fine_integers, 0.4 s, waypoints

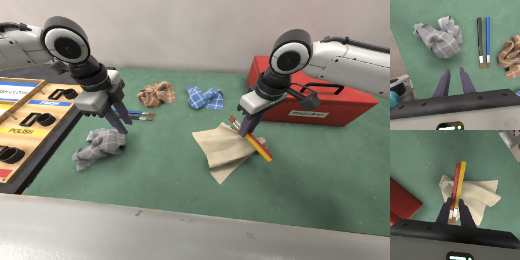R 430 -141 886, 1 1 -100, -59 81 0, 25. L 397 269 901, 0 0 -100, 100 -2 0, 30. Base. Head 6 54. Camera 143 7 1269, 58 6 -81, 10 -99 0
43014,-14148,88610,-9645,29758,30,2536,39721,26930,90118,-22363,-22010,-12,3011,0,0,0,1008,9495

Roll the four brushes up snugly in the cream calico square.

41746,-21470,88516,-6058,30714,-20,2198,39700,26924,90113,-22357,-22002,-30,3010,0,-6,-2,1012,9488
